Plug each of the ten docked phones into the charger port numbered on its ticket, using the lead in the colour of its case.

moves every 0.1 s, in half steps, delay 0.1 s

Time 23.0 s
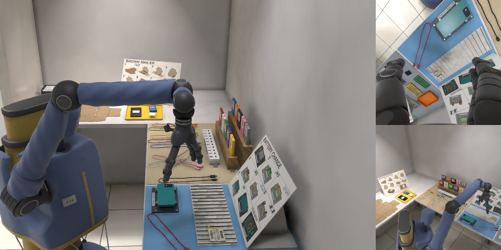C525 R503694573500600500562500578152t500408677i515590678m485590678e394634600

R499498502
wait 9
R499496504
R499492504e506496499
R500484502e505488497
R500478502e505482497
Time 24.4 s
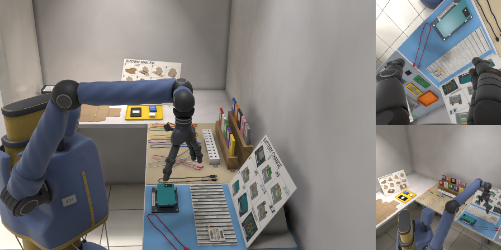C525 R503692573500600500562500578152t500408677i515590678m485590678e394633600

R499472502e506478499
R499466502e505470497
R499460502e505464497
R499454502e505462503
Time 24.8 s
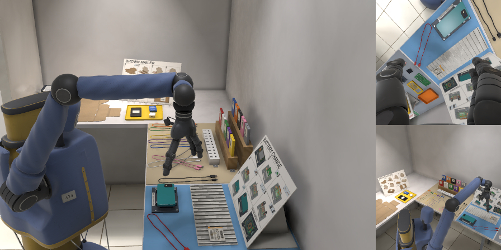C525 R503686573500600500562500578152t500408677i515590678m485590678e394628600

R501450504e506462515
R501450504e508462517
R499450504e507462513
R499454502e505462503
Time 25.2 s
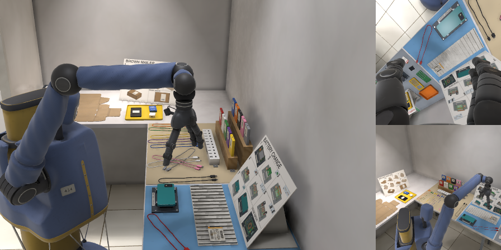C525 R503676573500600500562500578152t500408677i515590678m485590678e394619603

R499458502e505462497
R499460502e505462495
R499458502e506462499
R499458502e505462497
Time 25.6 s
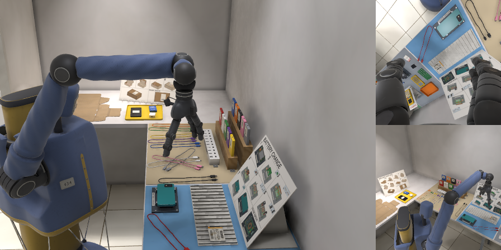C525 R503667573500600500562500578152t500408677i515590678m485590678e394610603

R500456502e505462497
R499456502e506462501
R499458504e506462499
R499456504e504462501
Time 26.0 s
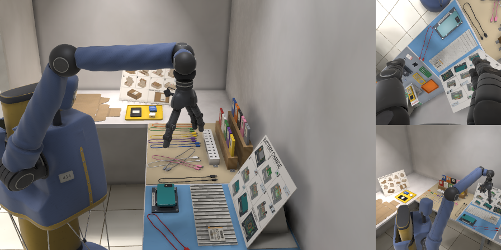C525 R503657573500600500562500578152t500408677i515590678m485590678e394601603

R499456502e507462502
R499458502e505462497
R501460504e504462493
R499460502e505462497
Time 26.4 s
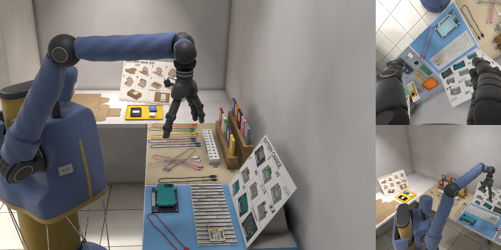C525 R503648573500600500562500578152t500408677i515590678m485590678e394592603

R499456502e507462502
R499454504e506462501
R499456504e505462497
R499456502e506462501
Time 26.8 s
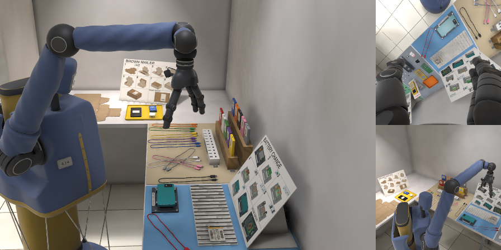C525 R503639573500600500562500578152t500408677i515590678m485590678e394583603

R499458502e506462501
R499458504e505462497
R499456502e506462499
R499458502e505462497
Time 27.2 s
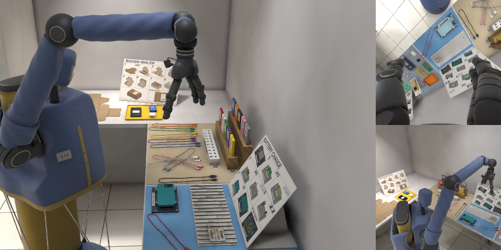C525 R503630573500600500562500578152t500408677i515590678m485590678e394574603

R499458504e506462499
R499456504e507462502
R501458504e505462497
R499458502e505462495
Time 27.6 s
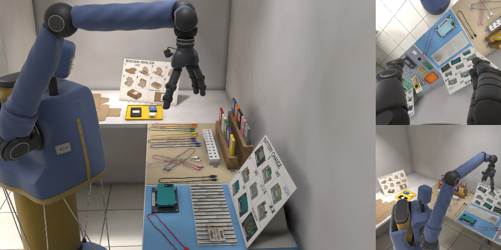C525 R503621573500600500562500578152t500408677i515590678m485590678e394564603

R499456502e506462501
R499456502e506462501
R499458504e506462501
R499458504e506462499
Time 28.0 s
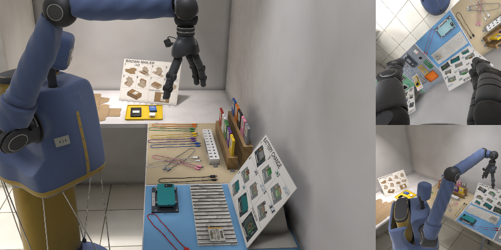C525 R503612573500600500562500578152t500408677i515590678m485590678e394555603

R499458504e505462497
R499456502e506462499
R499456502e506462501
R499456504e506462499
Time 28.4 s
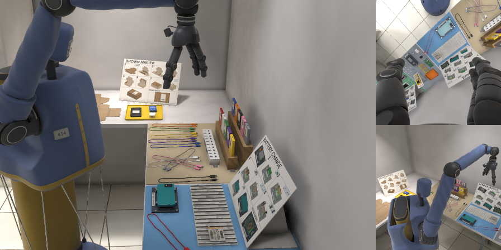C525 R503603573500600500562500578152t500408677i515590678m485590678e394546603

R499460504e506462492
R499468502e505462480
R499474502e505468478
R499480502e506480490
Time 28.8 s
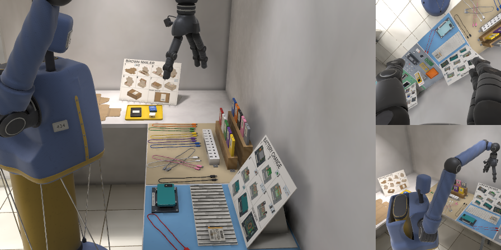C525 R503596573500600500562500578152t500408677i515590678m485590678e394537601

R499486504e506492501
hold
hold
hold
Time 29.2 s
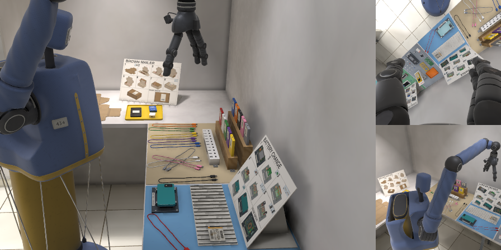C525 R503594573500600500562500578152t500408677i515590678m485590678e394534600

hold
R499496502
R499488504e506494501
R499478504e506482499
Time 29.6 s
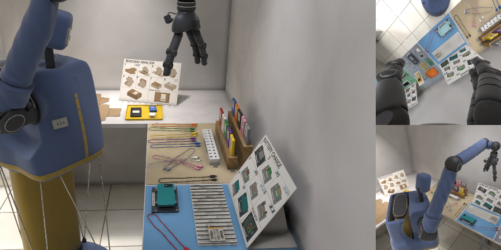C525 R503593573500600500562500578152t500408677i515590678m485590678e394534600

R499468504e505472497
R497460505e507466502
R499450504e510464514
R499446504e511464522
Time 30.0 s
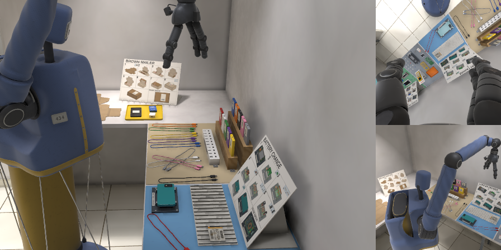C525 R503586573500600500562500578152t500408677i515590678m485590678e393528601

R499452504e509464512
R499456504e507464502
R499458502e506464501
R499460502e505464497
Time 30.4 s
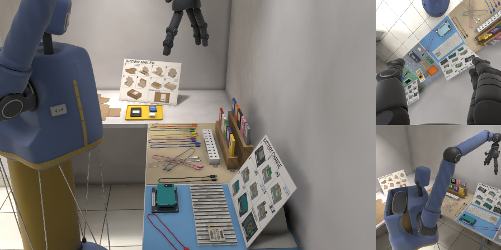C525 R503576573500600500562500578152t500408677i515590678m485590678e394519603

R499458502e506464499
R499458502e508464498
R499456504e508462500
R499456504e508462500
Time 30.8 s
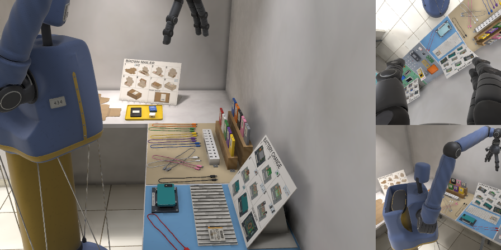C525 R503567573500600500562500578152t500408677i515590678m485590678e394510603

R499456504e506462501
R499460504e505462495
R499460504e507462494
R499456504e508462500
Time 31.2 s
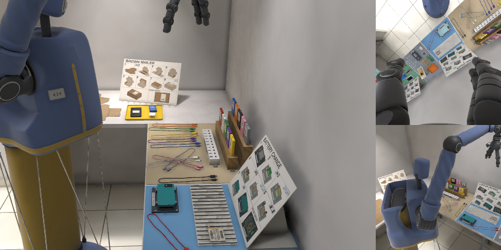C525 R503558573500600500562500578152t500408677i515590678m485590678e394501603

R499454504e507462502
R497456505e506462501
R497458505e507464496
R499458504e507464496
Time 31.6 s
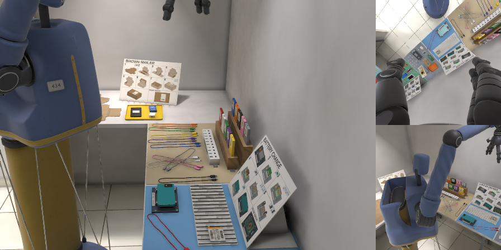C525 R503549573500600500562500578152t500408677i515590678m485590678e394492603

R499462502e507464494
R499470502e506464482
R499478504e505474480
Re506490490
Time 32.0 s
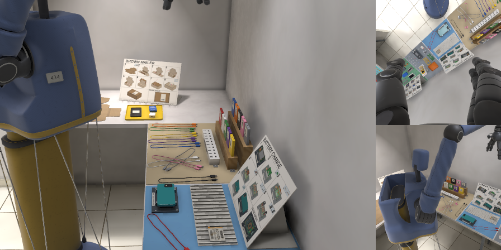C525 R503541573500600500562500578152t500408677i515590678m485590678e393483601

hold
hold
hold
hold
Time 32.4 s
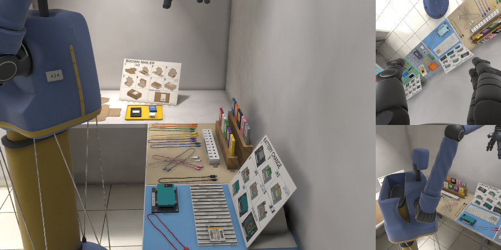C525 R503541573500600500562500578152t500408677i515590678m485590678e393481600

R485508499501500498500t500502500i500498500m500498500
R471518493501500496500t500511500i500489500m500489500
R463520482503502495500t500512500i500488500m500488500e441492385
R463520482503502495500t500510499i500490499m500490499e445498400
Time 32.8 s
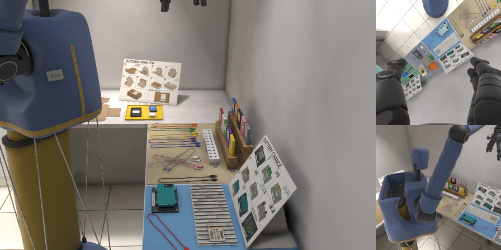C525 R500544572502600500562499578144t500416677i515582679m485582679e389480587

R465516490502500493500t500508499i500490499m500490499e453508398
R466520494502500493500t500506500i500489500m500489500
R458530490504502493500t500506500i500488500m500488500
R449536484504502491500t500507500i500488500m500488500
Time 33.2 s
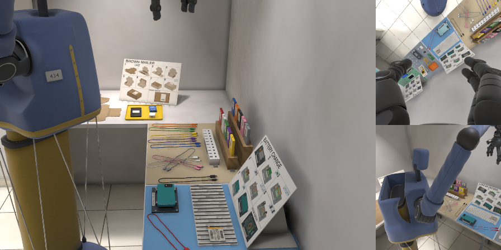C525 R492549568506600502563495577120t500426677i515569678m485569678e377481565

R441538477506502490500t500507500i500488500m500488500
R437538478506502490500t500508500i500488500m500488500
R432544475506502490500t500508500i500488500m500488500e419542396
R428550474508502490500t500509500i500488496m500488496e412550394
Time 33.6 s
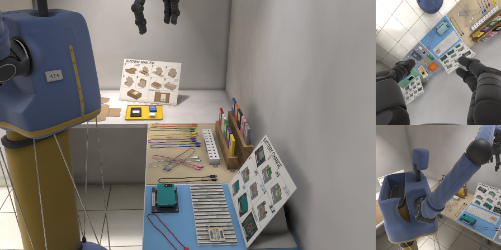C525 R480559562514599505564487576096t500435677i515554678m485554678e361487539

R424552475510504489500t500509500i500488491m500488491e407560395
R419556470510506491500t500510500i500487483m500487483e403568398
R416558467510506491500t500509500i500488486m500488486e399576405
R416558467510506491500t500511493i500489492m500489492e394580412
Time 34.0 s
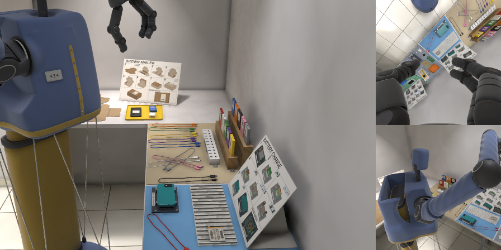C525 R463571555521597511565478572067t500447677i515536665m485536665e340499517

R412560468512506491500t500512488i500490498m500490498e390586420
R410562466512508491500t500512485i500489500m500489500e386594427
R407564465513510493500t500512488i500495500m500495500e384600436
R407564465513510495500t500509494i500495500m500495500e384604448
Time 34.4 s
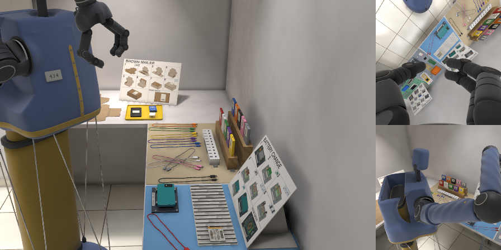C525 R444585546530594518567466566039t500463663i515524660m485524660e316517499

R410562466513510495500t500507498e382608457
R410560466514510497500t500506500e385610466
R411560466514512497500t500505500e387612476
R412560468516512498500e389618486
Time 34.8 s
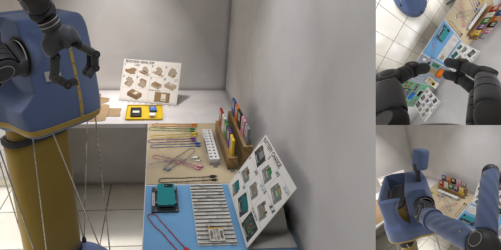C525 R424599537535590525570457556026t500472659i515520660m485521660e292540489

R412558468516512500500t500504498i500497498m500497498e394618495
R411558466515514501500t500501500i500500499m500500499
R409560464515516503500t500503499i500498499m500498499
R405562463517516502500t500502501i500502501m500502501
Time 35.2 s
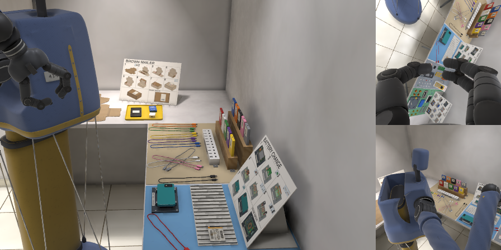C525 R405613529540586532575450543021t500475658i515519659m485519659e268566488

R412558468515514504500t500503499i500499500m500499500
R446534480509510504500t500501501i500501501m500501501
R482510494503504503500
R497500503
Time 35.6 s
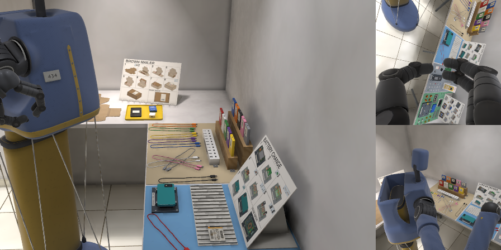C525 R390623522542583537579446531019t500478659i515519660m485519660e252591491

R497500503501500504500i500501500m500501500
R494502499500502502500
R491502498
R490502500500502500500
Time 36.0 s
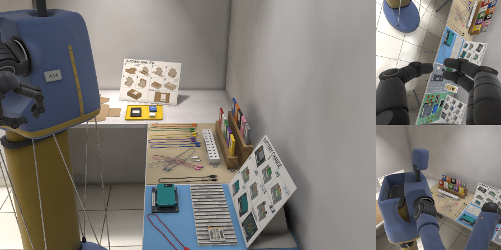C525 R389624522541583537580447530020t500478659i515520660m485520660e251592492

R492500502
R495500503502502501500
R496502501
R494502501
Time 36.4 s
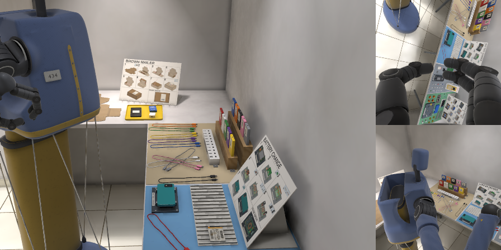C525 R387625521542583537580447528020t500478659i515520660m485520660e250594492

R492502502
R492502502500502500500
R494502499502502501500
R494500501
